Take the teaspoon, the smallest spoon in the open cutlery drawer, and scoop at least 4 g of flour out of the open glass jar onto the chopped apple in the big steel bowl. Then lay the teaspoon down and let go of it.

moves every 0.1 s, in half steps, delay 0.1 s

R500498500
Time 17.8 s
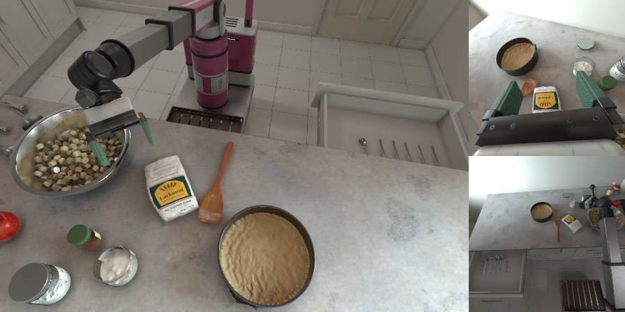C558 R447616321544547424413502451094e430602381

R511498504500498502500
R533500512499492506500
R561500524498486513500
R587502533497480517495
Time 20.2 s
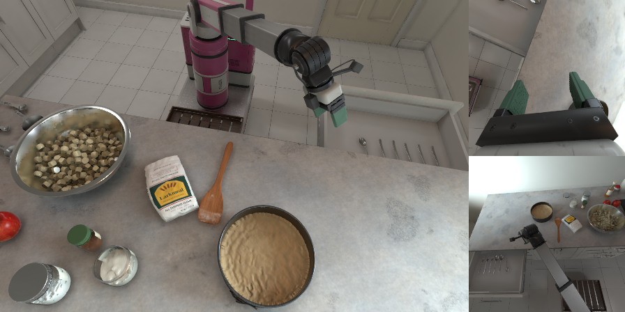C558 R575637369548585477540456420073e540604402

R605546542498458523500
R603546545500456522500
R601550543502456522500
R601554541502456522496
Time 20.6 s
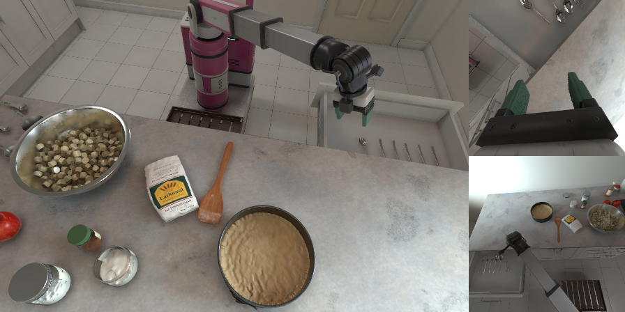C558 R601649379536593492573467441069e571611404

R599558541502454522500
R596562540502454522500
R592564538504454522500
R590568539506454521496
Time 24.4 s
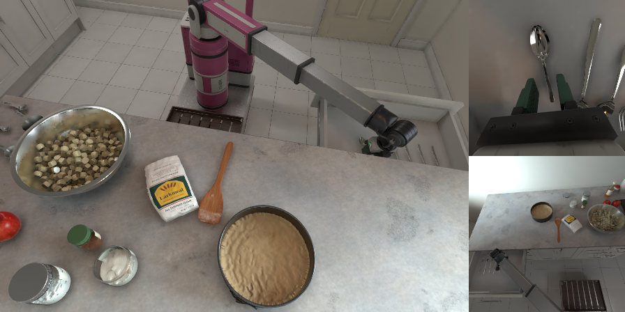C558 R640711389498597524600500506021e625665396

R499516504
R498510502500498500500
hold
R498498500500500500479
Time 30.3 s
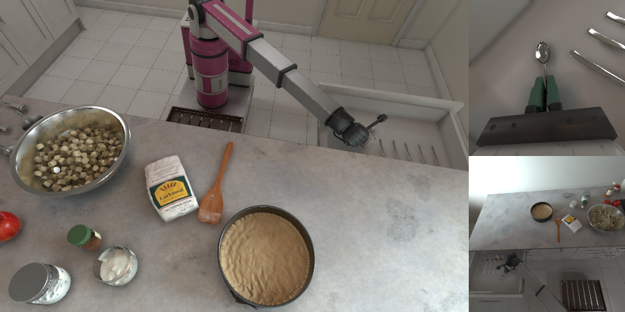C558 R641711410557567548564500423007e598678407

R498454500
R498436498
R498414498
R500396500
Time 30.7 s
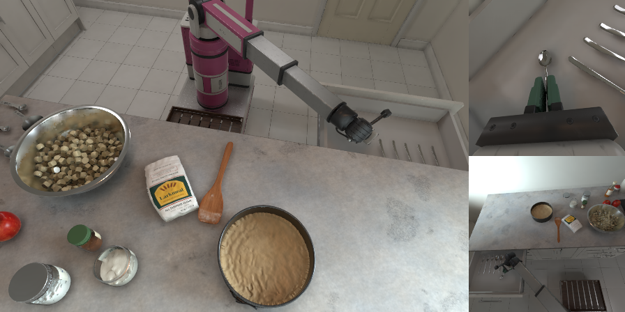C558 R641703410557567548564500423008e598671407

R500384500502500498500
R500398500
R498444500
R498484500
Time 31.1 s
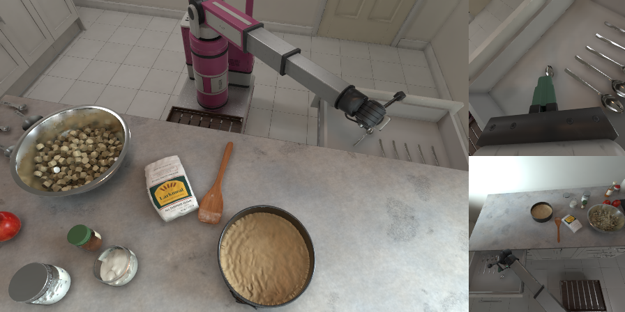C558 R641681410558566548564500423000e598652407

hold
hold
R496514499500500500510
R493534497500500500517
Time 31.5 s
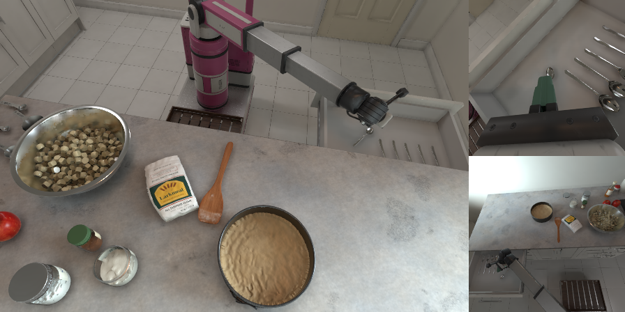C558 R641680410558566548564500423000e598650407

R493558497
R491574495498500500511
R491582495
R493578497500498500506
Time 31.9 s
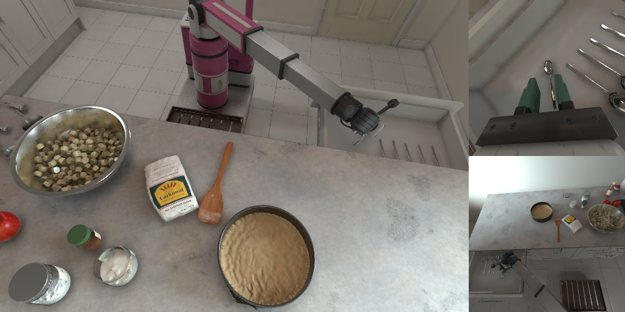C558 R639693410557567548564500423029e597661407

R496564499
R498546498
R498522498
R498506498
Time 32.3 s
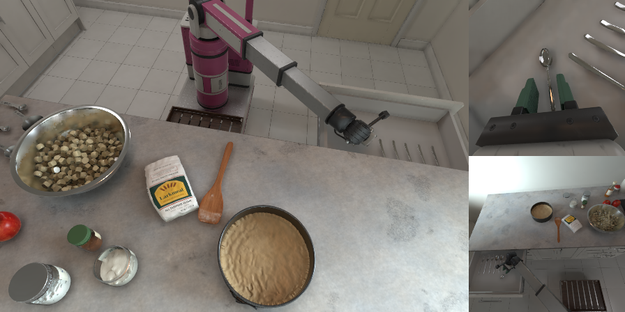C558 R639707409557566548565500424035e596674406

hold
hold
R498496500
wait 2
R500506500498500500493
R500516500498498500487
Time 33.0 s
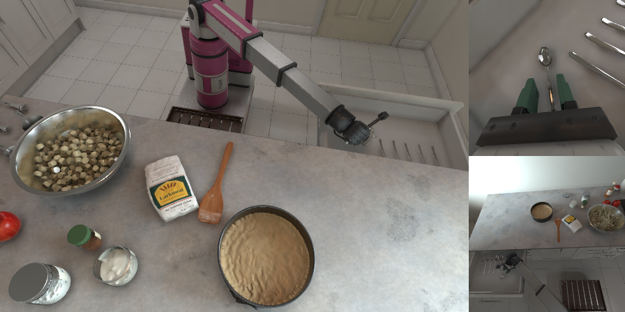C558 R639707409557567548565500424035e596674406

R500520500
R500518498
R500510498
hold
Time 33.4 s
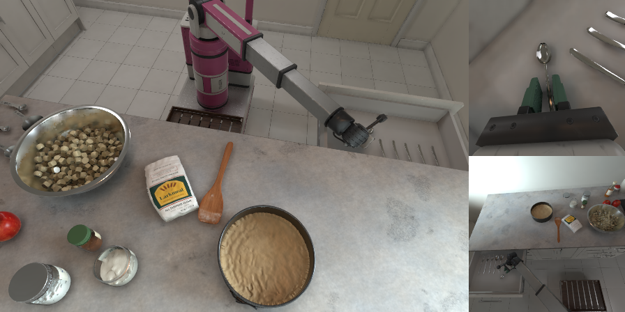C558 R639711409556567548565500424022e597678406

R498498500500500500479
hold
hold
hold
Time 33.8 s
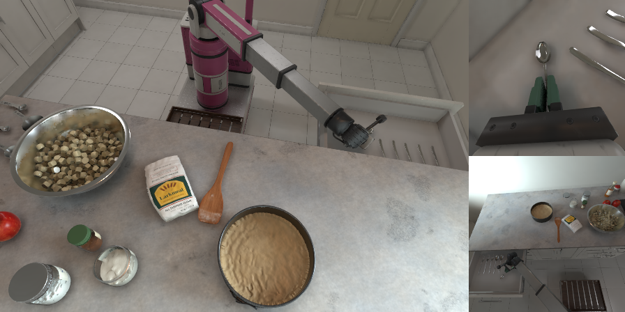C558 R639711409556567548565500424007e597678406

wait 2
R500488500
R500476500
R498456500
R498436500
R498414500
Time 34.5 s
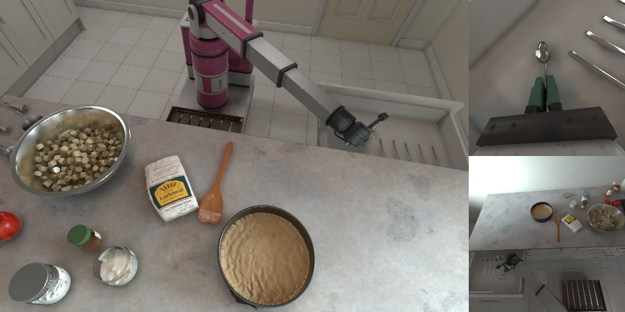C558 R639705409556567548565500424007e597671406

R498396500502500500500
R498386500
R498382498502500498500
R491384495501502496500
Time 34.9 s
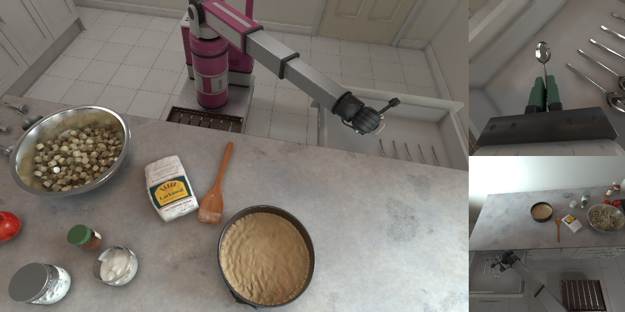C558 R639683409556567549565500424007e597651406

R478390492502508498500
R454404482502516498500
R430416470502524498500
R410430461502528498500
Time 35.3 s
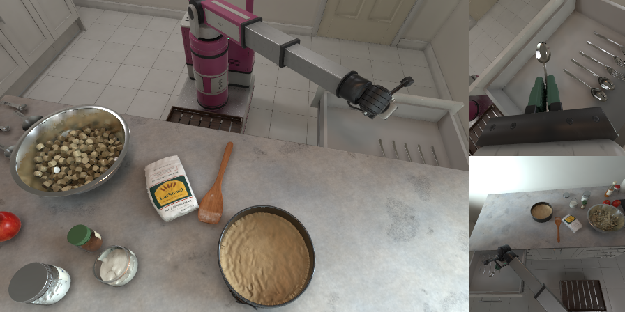C558 R635664407560566545561500420007e591636405

R401442455500530500500
R396448450500530500500
R393454448500528500500
R391460444500526500500
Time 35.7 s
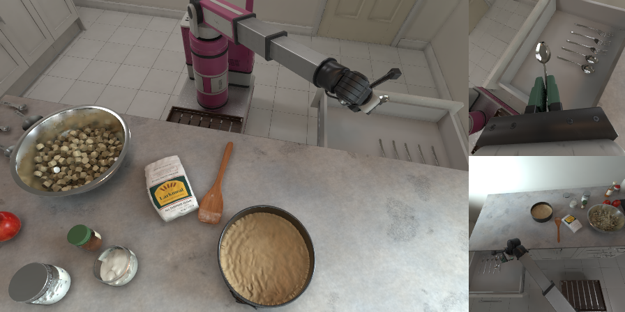C558 R611650397570565530540500408007e563623403

R390466442500526500500
R390470442500524500500
R390472442500522498500
R390474440500522498500
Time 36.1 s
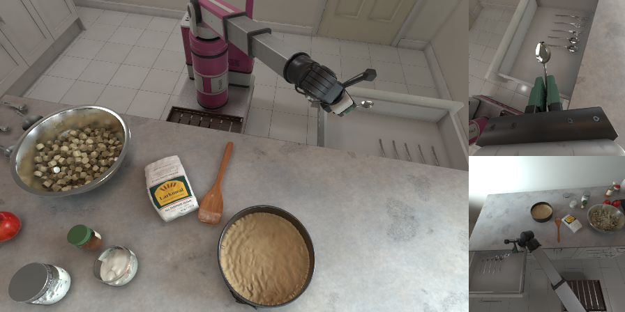C558 R588643385574565517523500403007e540618398

R389476438500522500500
R389480438500520500500
R389482438500520500500
R389484436500518500500
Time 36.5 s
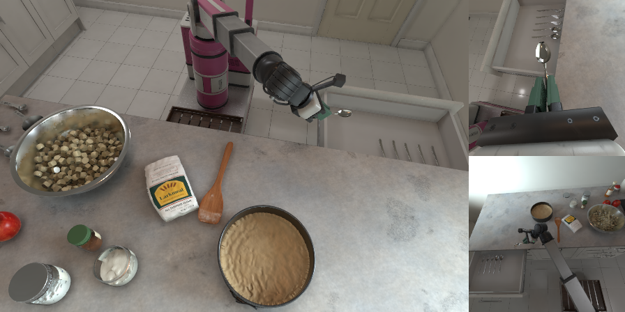C558 R568639374576564507509500400007e524615393

R389486436500518500500
R389488434500518500500
R389490436498518500500
R391492436498518500500
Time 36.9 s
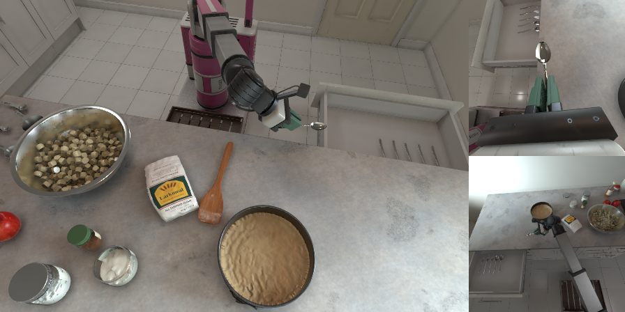C558 R541636359576564495494500400007e497612383

R391492436500518500500
R389494434500518502500
R386496433501518504500
R388500433501520506500
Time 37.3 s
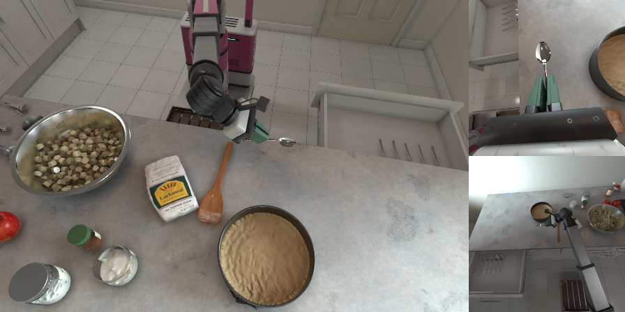C558 R518635345575565485481500402007e477611375

R389502434501524506500
R389502436501524508500
R387502435504524509500
R388504433504524509500
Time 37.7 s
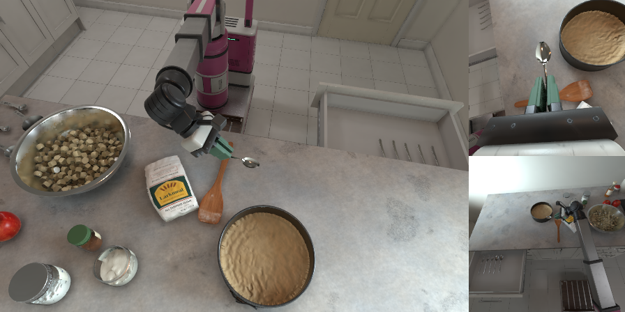C558 R494636332568569474465500406007e459610366

R390504432503524508500
R388504433503526508500
R390502432503526508500
R390502432503524508500
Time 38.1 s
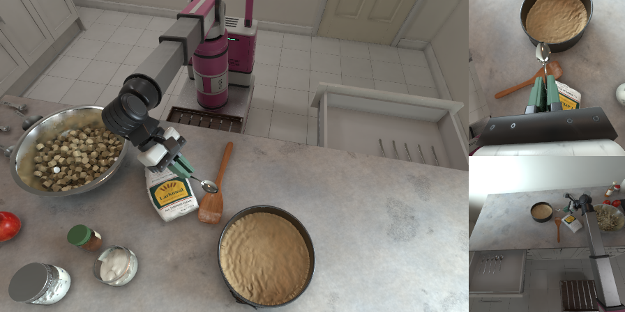C558 R473637319560573466450500413007e446609359

R390504432505524507500
R390504430505524507500
R392502430505524507500
R394502431505524507500
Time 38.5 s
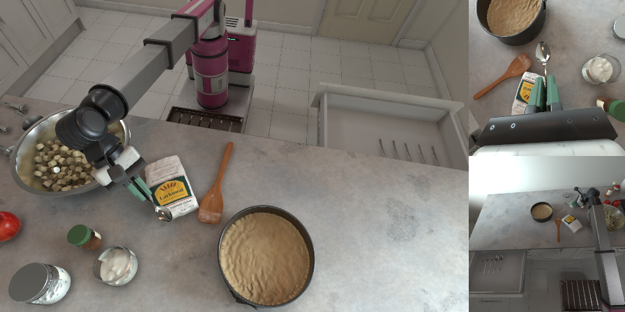C558 R450638305549577459436500423007e429608348

R401502436505524507500
R420500447503520506500
R445500463503514504500
R470500481
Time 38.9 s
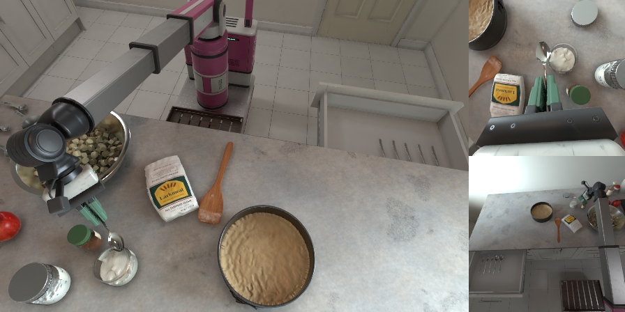C558 R429639291539580455424500435007e415606337

hold
hold
hold
hold
hold
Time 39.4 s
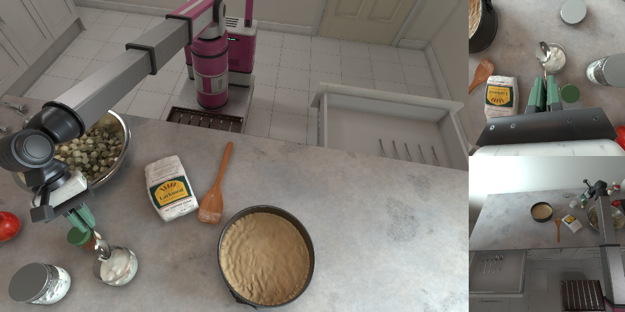C558 R425639289537581454422500437007e412606335

R500496500
hold
R502498502
R502498502
hold
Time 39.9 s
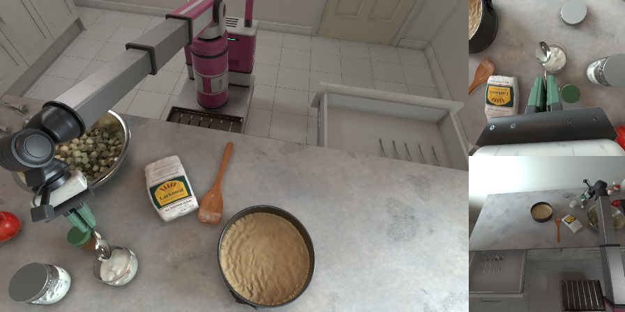C558 R426639289537581454422500437007e412606335

hold
R495494495510494508500
R490492490520486519500
R487488482532478531500
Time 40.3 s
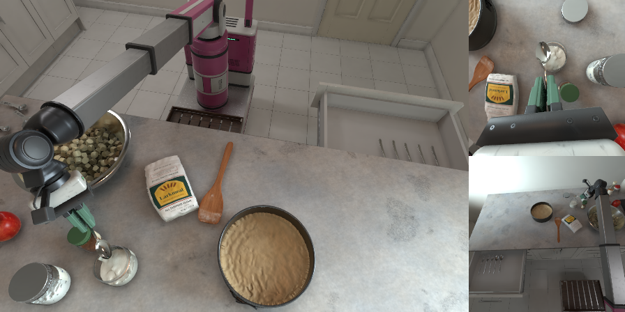C558 R425638289535584459424500435007e413605333

R484488478540472540500
R487488474541468548500
R491490473539468550500
R497494474535470551500
